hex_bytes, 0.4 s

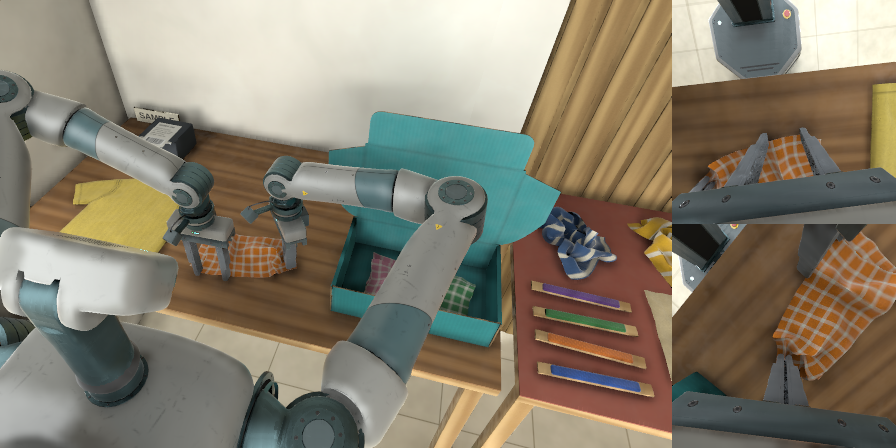R -82 826 702, 0 100 0, -37 0 93, 2. L -260 820 662, 0 100 -1, -98 0 21, 58. Base. Camera 840, 2 70 71, 100 -3 0

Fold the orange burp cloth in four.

800800800800800800FE47FA80787C8008008008C7800800800
